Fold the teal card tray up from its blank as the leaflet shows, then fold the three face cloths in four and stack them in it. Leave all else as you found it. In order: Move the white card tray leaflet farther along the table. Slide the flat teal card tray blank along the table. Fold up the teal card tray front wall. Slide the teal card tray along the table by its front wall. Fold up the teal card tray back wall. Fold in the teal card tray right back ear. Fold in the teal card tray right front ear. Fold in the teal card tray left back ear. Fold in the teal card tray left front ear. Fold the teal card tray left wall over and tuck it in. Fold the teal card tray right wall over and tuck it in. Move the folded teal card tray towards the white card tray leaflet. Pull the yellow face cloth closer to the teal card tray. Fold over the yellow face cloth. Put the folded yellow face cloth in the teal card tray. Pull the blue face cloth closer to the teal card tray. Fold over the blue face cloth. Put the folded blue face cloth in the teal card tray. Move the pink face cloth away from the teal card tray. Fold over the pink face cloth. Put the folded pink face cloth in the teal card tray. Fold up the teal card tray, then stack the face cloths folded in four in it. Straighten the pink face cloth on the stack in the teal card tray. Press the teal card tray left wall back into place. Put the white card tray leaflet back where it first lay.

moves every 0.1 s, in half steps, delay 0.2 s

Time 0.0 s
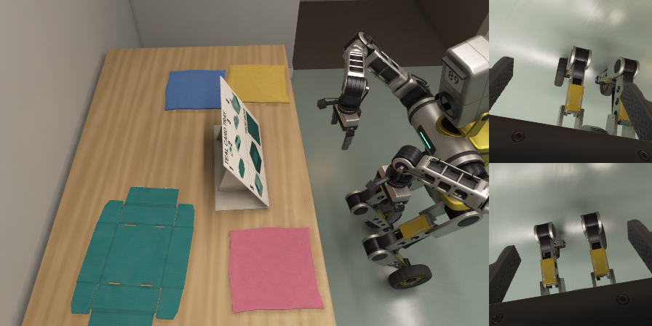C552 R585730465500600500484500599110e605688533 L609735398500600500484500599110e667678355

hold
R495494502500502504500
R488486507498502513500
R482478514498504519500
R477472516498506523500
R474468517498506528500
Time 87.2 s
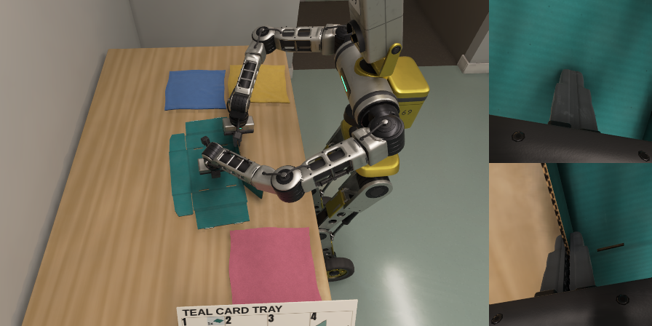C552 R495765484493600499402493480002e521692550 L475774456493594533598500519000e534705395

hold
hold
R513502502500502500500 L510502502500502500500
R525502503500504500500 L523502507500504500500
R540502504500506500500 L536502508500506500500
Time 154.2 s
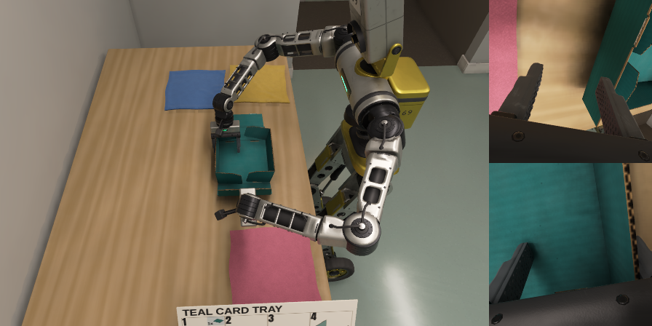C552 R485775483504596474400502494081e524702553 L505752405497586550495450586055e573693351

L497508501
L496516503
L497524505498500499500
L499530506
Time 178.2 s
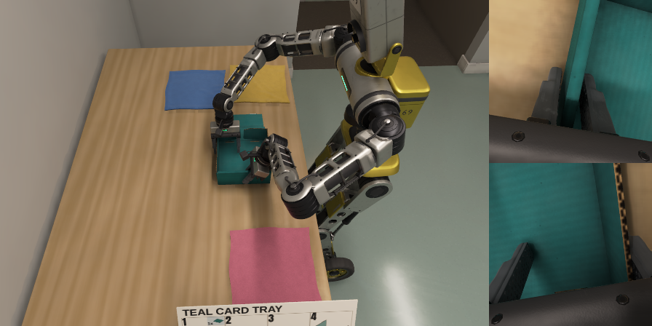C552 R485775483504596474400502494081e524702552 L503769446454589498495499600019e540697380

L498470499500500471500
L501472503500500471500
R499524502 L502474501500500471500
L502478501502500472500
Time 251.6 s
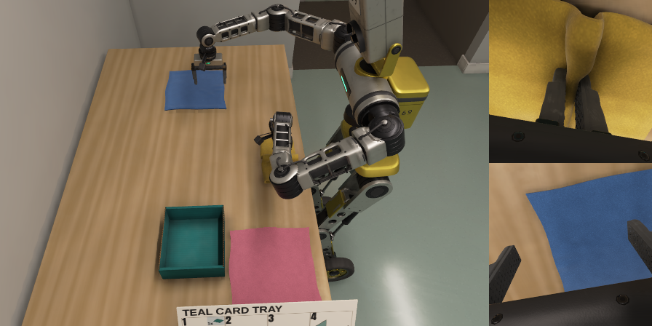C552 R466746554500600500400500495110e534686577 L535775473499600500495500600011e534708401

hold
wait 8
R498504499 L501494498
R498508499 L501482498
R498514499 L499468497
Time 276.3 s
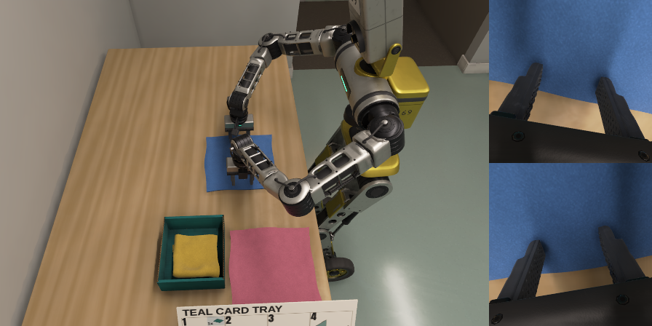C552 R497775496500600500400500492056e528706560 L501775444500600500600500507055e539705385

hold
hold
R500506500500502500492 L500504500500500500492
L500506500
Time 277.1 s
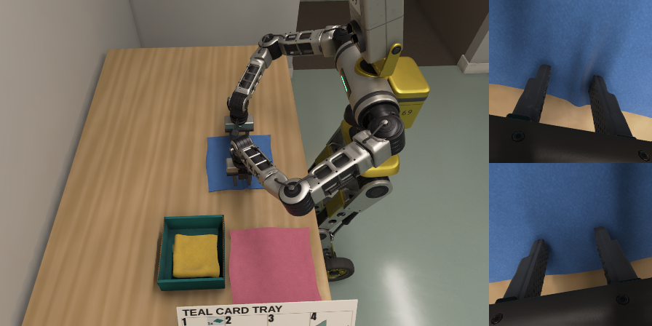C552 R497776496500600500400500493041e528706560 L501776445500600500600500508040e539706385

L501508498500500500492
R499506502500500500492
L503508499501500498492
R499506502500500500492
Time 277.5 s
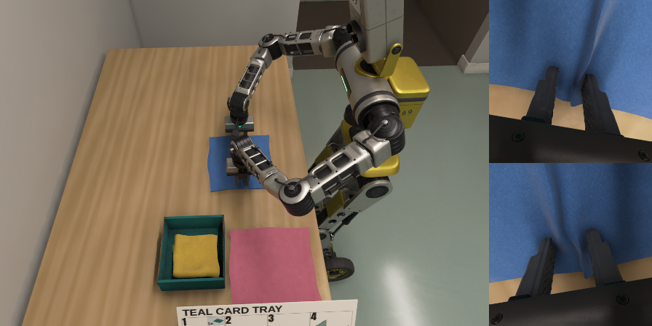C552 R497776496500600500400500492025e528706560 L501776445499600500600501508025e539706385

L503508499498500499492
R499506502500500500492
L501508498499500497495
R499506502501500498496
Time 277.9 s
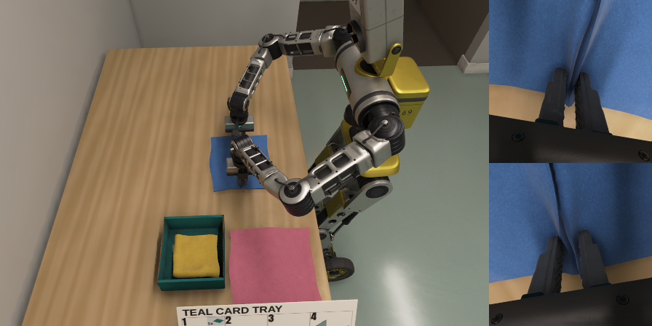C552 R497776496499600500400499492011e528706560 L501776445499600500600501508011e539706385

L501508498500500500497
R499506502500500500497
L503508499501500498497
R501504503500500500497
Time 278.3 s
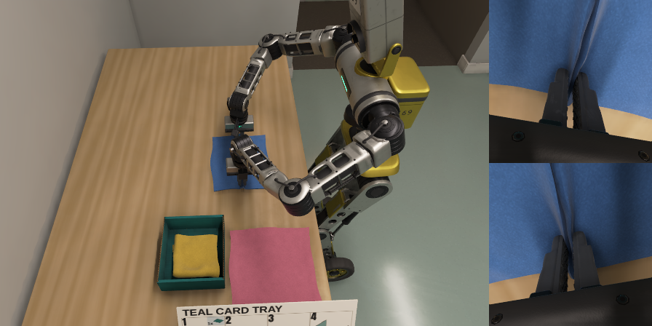C552 R497775496500600500400500492007e528706560 L501776445499600500600501508007e539706385

hold
R499506502 L501508498498500499500
hold
hold
hold
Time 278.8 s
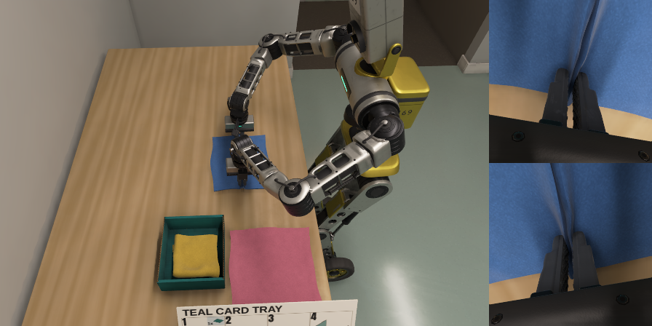C552 R497775496500600500400500492007e528706560 L501776445499600500600501507007e539706385

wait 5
R499498502 L503500499
R499488502 L503490499
R500474500 L501476498
R502462501 L498462499
R500456500 L500456500
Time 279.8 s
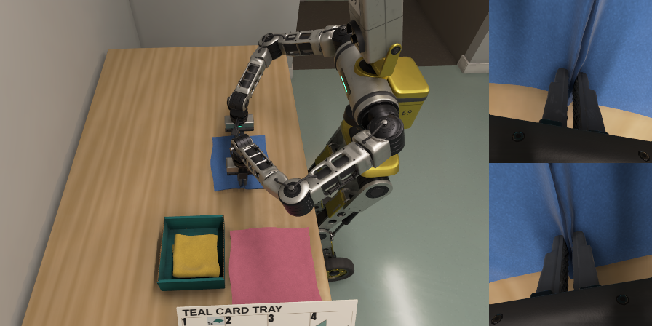C552 R497774496500600500400500492007e528705560 L501774445500600500600500507007e539705385

R500452500501502498500 L500452500
R500450500 L499450497501500498500
R500450500 L499450497
R497450501 L498452499
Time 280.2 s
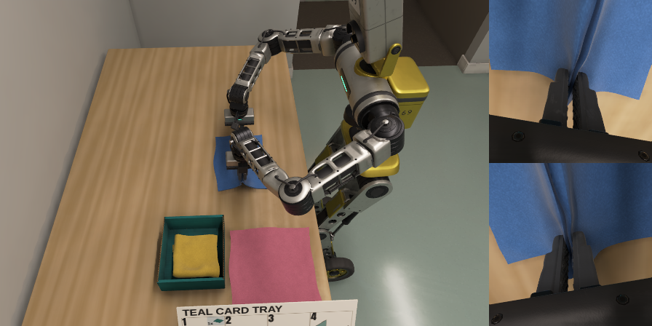C552 R498763496500600500400500493007e527701562 L501764445500600500600500507007e539700383

R495452502 L496452500
R494452499 L493452501
R489452499 L489452499
R487460498 L487460498
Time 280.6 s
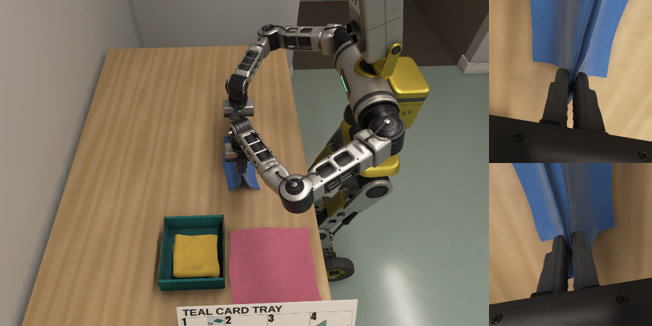C552 R497752496500600500400500493007e526696562 L500753444500600500600500507007e538695383

R485470499 L485468499
R485480499 L487480500
R489486499 L489488499
L494494499
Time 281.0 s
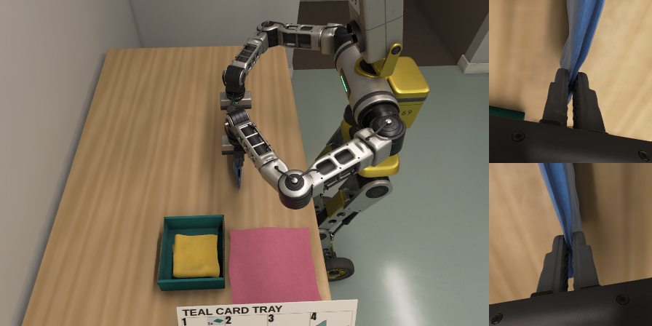C552 R494744496500600500400500493007e525693561 L497744444500600500600500507007e536692384

R497498501
L500500500
R500500500
hold
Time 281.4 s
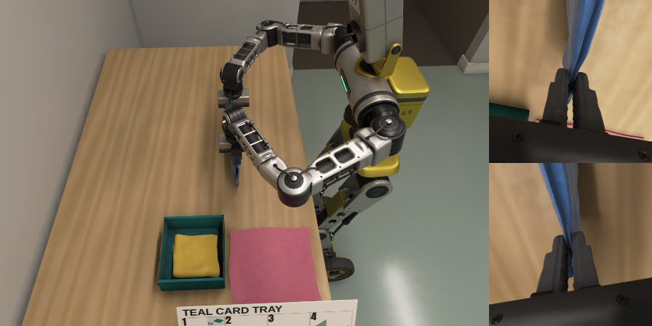C552 R493743496500600500400500493007e525692560 L496743444500600500600500507007e536692384

hold
hold
hold
hold
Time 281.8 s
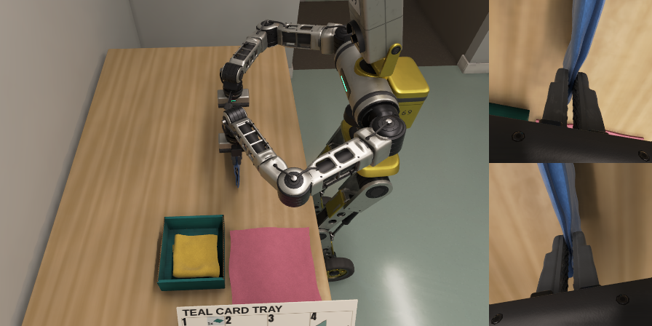C552 R493743496500600500400500493007e525692560 L496743444500600500600500507007e536692384

hold
hold
hold
hold
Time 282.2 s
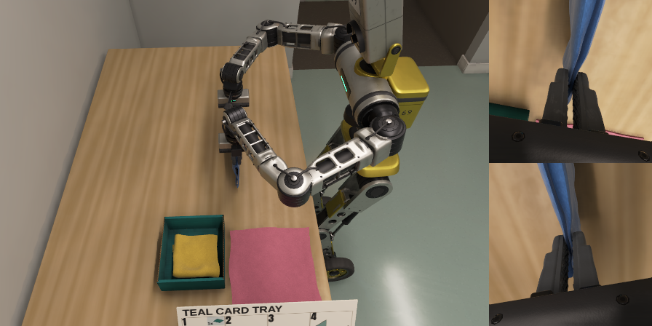C552 R493743496500600500400500493007e525692560 L496743444500600500600500507007e536692384

hold
hold
hold
hold
hold
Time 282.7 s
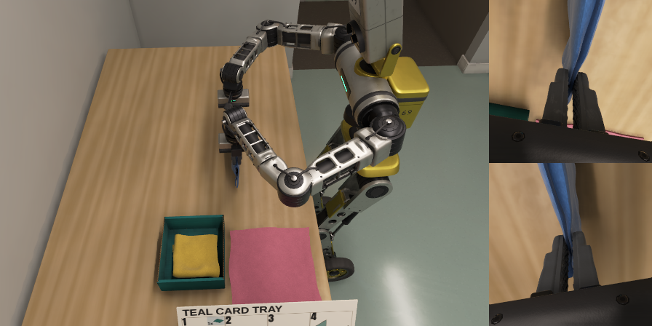C552 R493743496500600500400500493007e525692560 L496743444500600500600500507007e536692384

hold
R507506499501500503500 L508504502499500502500
R515512501500500504500 L517510501498500504500e504498491
R524518500499500506500e508504515 L524516500499500506500
R530522501500500509500e509502518 L530520501498500508500
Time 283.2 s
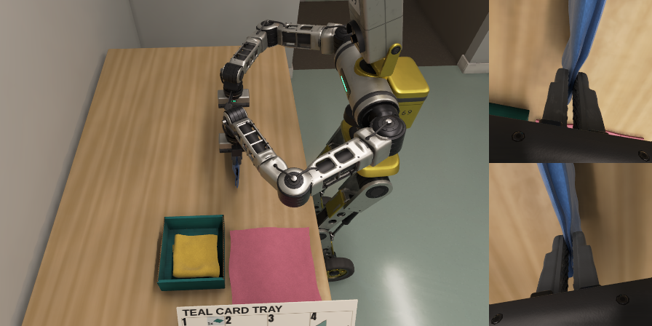C552 R494744496499600500400499493007e525693561 L498744445500600500600500507007e536692383

R537526502501500512500 L537526502499500511500
R539530503500500513500 L538530500499500515500
R539532503498500514500 L538532500499500515500
R539532501499500515500 L538532500499500515500
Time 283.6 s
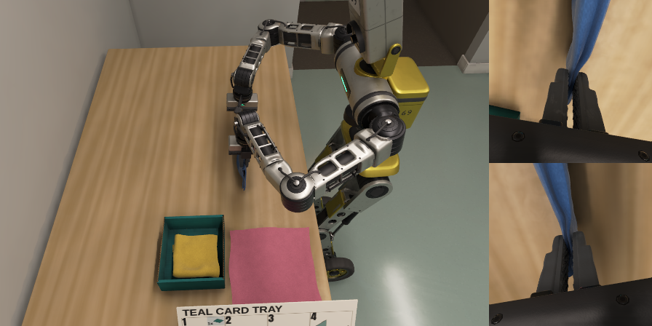C552 R501749496491600500401492493007e528695565 L505749445492600499599508507007e539694379

R538532500499500515500 L537532502499500515500
R537534502499500515500 L538534500499500515500
R536534504499500515500 L537534502499500515500
R537534502499498515500 L537534502499500515500
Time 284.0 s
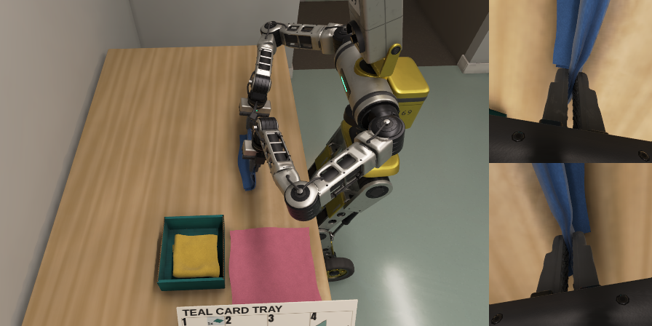C552 R509756497480598499402480494007e531699569 L513756445480598499598520507007e543699376

R538534500499500515500 L538534500499502515500
R537532502500500518500 L538532500499500517500
R537532502500500518500 L538530500499500517500
R537530502499500517500 L537530502499500517500
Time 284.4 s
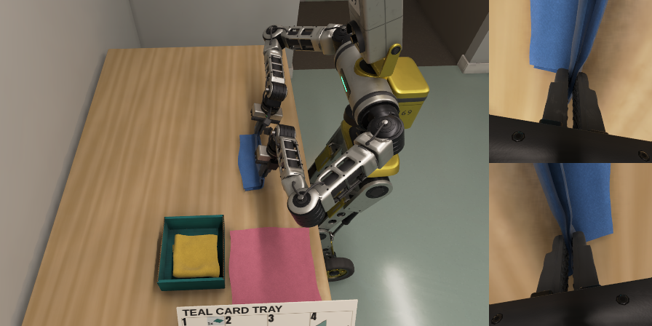C552 R518764497468595499405468494007e534705570 L521764446469595498595531506007e546705375

R533526500499500515500 L533526500499500515500
R529520500499500511500 L529520500499500511500
R522514501500500509500 L522514499498500508500
R515510501 L514510502499500506500
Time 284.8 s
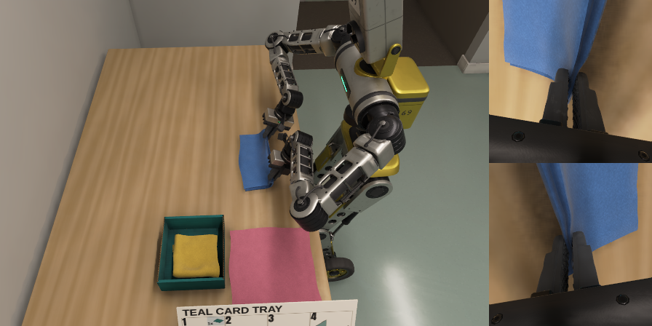C552 R525770497457590498410457494007e536712569 L529770446458591498590542506007e548711376

R508506502501500503500
hold
R500500500
hold
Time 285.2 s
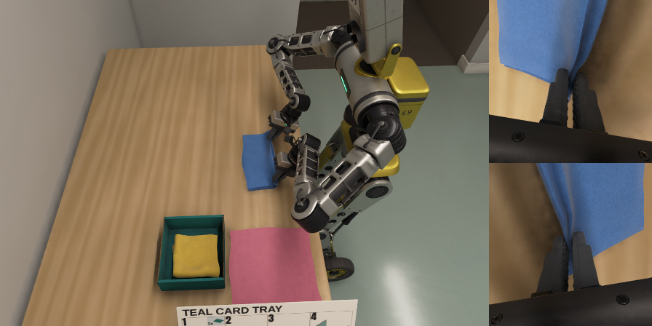C552 R528772498454589498411454494007e537714568 L532772446455589497589545506007e549713377

R500498500500500500533 L503498499500500500533
R506488501500500496500 L507490499502500496500
R511478501498500490500 L511478501502500490500e494482495
R508472502499500484500 L511470501501500485500
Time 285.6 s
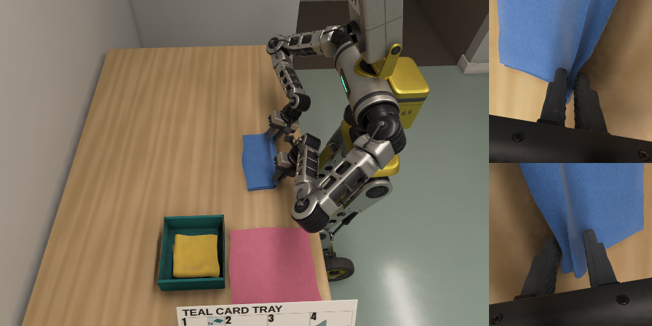C552 R529771498456590498411456494040e537713568 L532771446456590497590544507038e549712376

R505468503501500478500 L506468501500500480500
R503468499502500477500 L500470500501500478500
R498474499501500478500 L498476499501500478500
R494484499500500482500e492476503 L496484500500502480500
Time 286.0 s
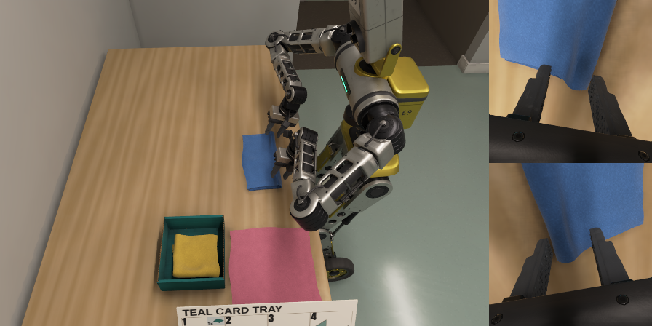C552 R530764498469595499405469493040e535708570 L534764446469595499595531507040e547707375

R494490499500500487500 L493490501500502487500
R496494500 L496496500501500494500
hold
R500500500500500500500
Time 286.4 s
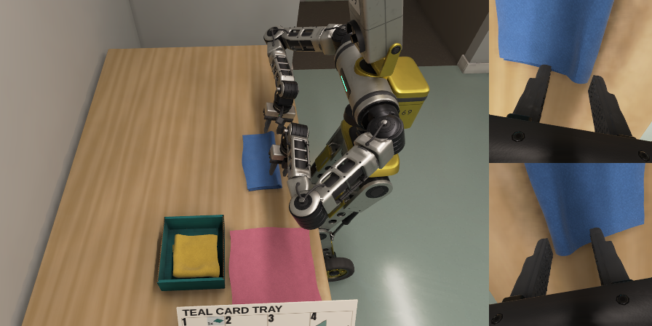C552 R529761498479598499402479493040e534705570 L533762446479598499598521506040e546704375

hold
L500500500500498500530
R498500504 L498500504500494500500
R499500506 L498498508501490498500
R500498509 L497498512504484497500
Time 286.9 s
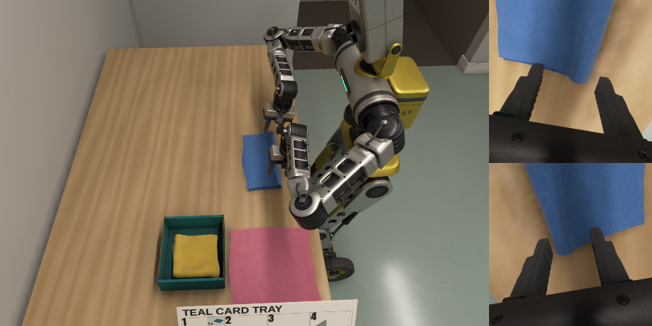C552 R529761498479598499402479493040e534705571 L533762446479598499597521509070e546704375

R499496511501500498500 L494500513504478497500
R498496513 L493500514504472497500
R498496514 L494498517505470498500
R497496516499500497500 L494498517505470498500
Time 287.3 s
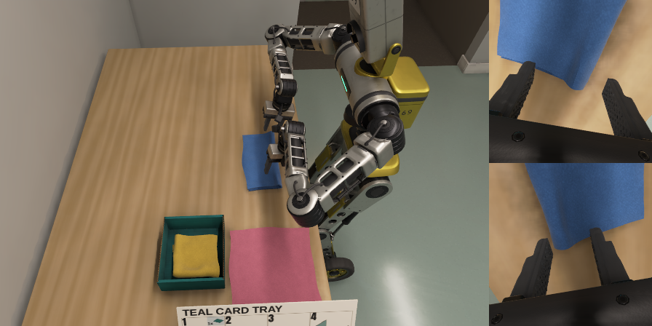C552 R529761500480598499402480493040e535704573 L532761449481598498595518525070e544706378

R497496516 L494500517504470495500
R497496516501500498500 L491500518504470495500
R496496514 L491498518505470498500
R496496514501500498500 L494500517505470498500
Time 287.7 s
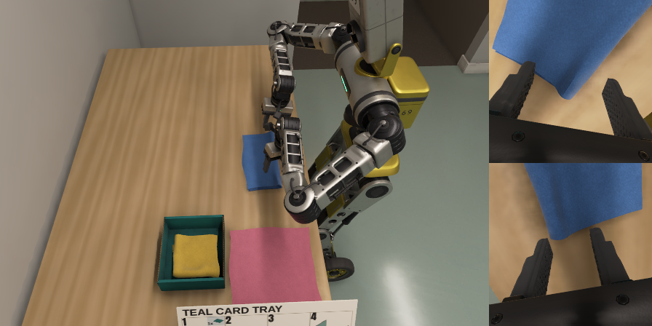C552 R528760504481598499402481493040e538702576 L530761453485599498587514547070e543709382

R496496514 L493500519504470495500
R495496515499500497500 L491500518504470495500
R493496514 L491500518505470498500e494506517
R493496514501500498500 L492500516505470498500e495504515
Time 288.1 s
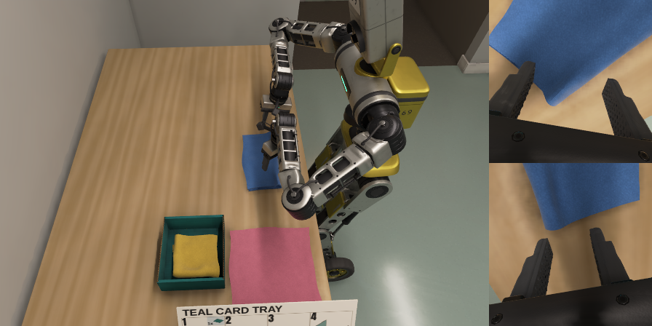C552 R527759507483599499402483493040e540700579 L528761457488599498574510567070e542712386

R494496513 L492500516504470497500
R494496513501500498500 L492502516504470495500
R493496514499500497500 L491504518503470495500
R491494514499500497500 L491506518502470496500
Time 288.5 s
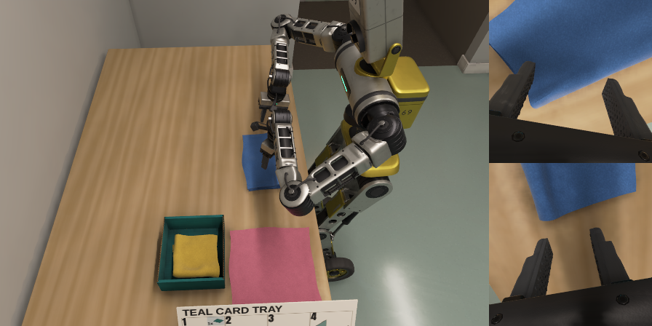C552 R526758510484599499401484493040e541698582 L526761461490600499556506582070e541714390

R491496514500500496500 L492508516502470496500
R490496511 L492510516502470496500
R489496510502500496500 L491512518502470496500
R489496510 L491514518502470496500
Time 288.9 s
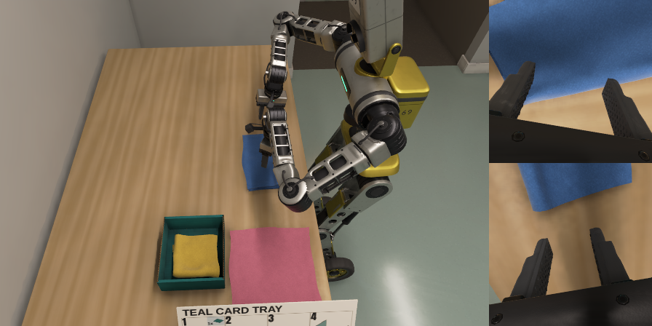C552 R524757513487599499401487493040e543696584 L525763465494600499536503593070e541717395

R489496510500500496500 L491516515502470496500
R489496510 L491518515502468496500
R489496508499500497500 L492518516502470496500
R490496506501500498500 L491516514501474498500
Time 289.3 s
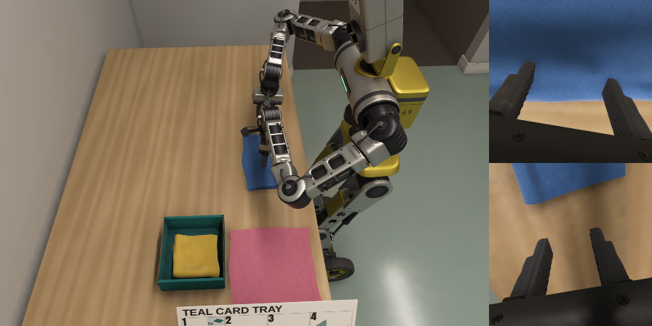C552 R521756515490599499401490493040e544695585 L523766468498600499512501599070e541720400

R491498505501500498500 L491514514501478498500
R492498503 L495510511503484499500
L497506505503490499500
R499500502501500498500 L499504502
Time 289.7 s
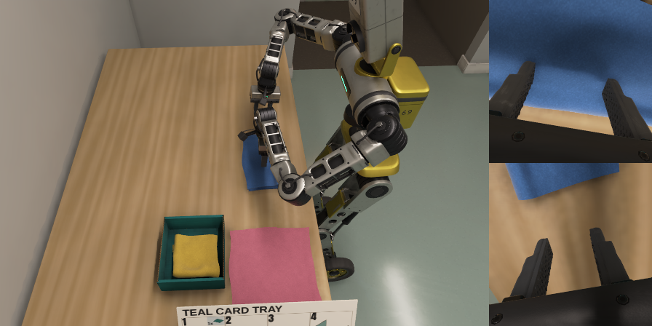C552 R519755516491600500401491493040e544695585 L521770471500600500495500600070e542723403

R499500502
L500500500500500500500
hold
L500502500
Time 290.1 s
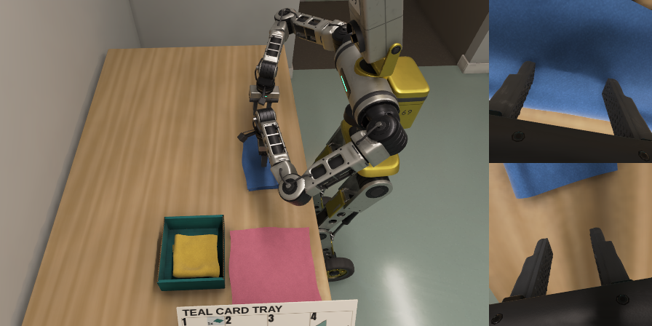C552 R519755516492600500401492493040e544694585 L521770472500600500493500600070e542723403

L500510500
L500520500
L500524500
L502522501
L500514500
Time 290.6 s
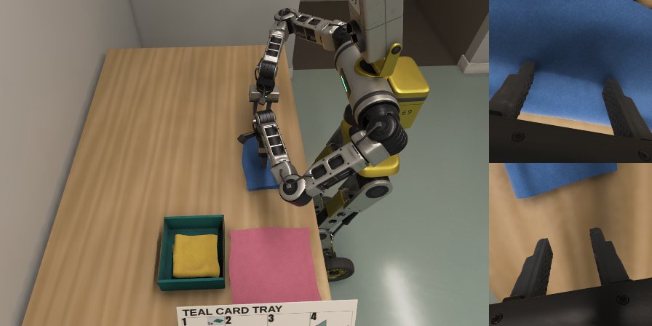C552 R519755516492600500401492493040e544694585 L521774472500600500493500600070e543724403

hold
hold
L500504500498500499490
L500506500498500499490
L500506500500500500490
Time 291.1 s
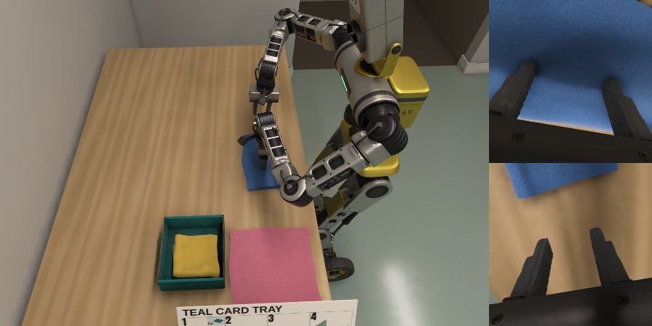C552 R519755516492600500401492493040e544694585 L521775472500600500493500600070e543725403

L500504500500500500490
L501506498500500500490
L501506498500500500490
L501506498500498500490
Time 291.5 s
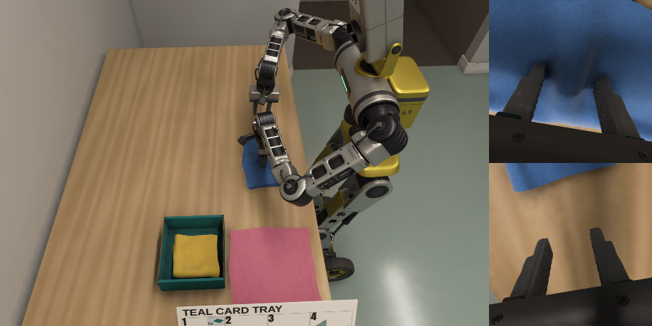C552 R519755516492600500401492493040e544694585 L521775472500600500493500600049e543725403

L501506498500498500490
L501506498498500499490
L501506498498500499490
L501506498500500500490
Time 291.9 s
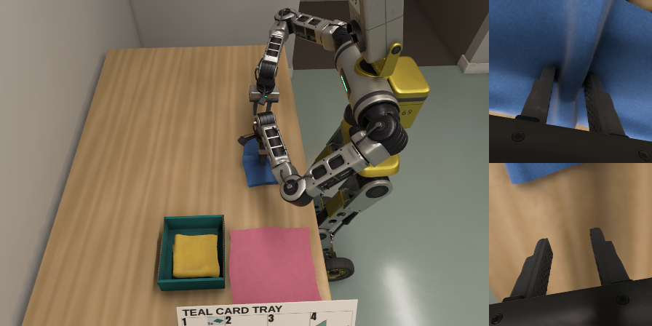C552 R519755516492600500401492493040e544694585 L521775472500600500493500600031e543725404

L501506498500500500490
L501508498501500498490
L501508498501500498493
L501506498498500499493
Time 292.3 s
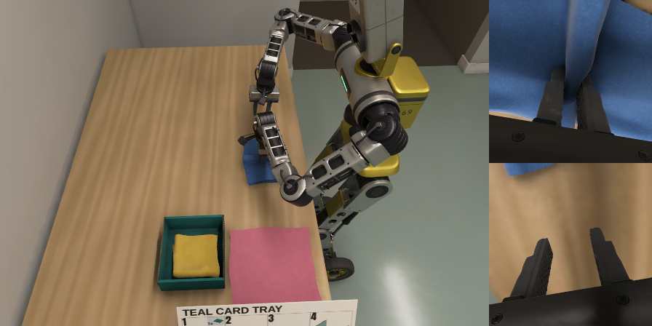C552 R519755516492600500401492493040e544694585 L521775472499600500493500600014e543725403

L501506498498500499494
L501508498500500500494
L501508498500500500495
hold
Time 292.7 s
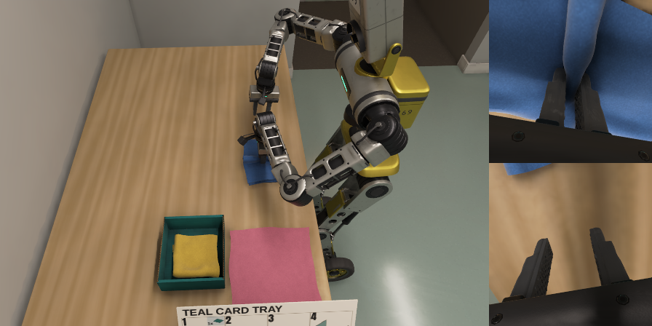C552 R519755516492600500401492493040e544694585 L521775472500600500493500600010e543725403

L501506498
hold
hold
hold
L501508498
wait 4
L500490500
L499476497
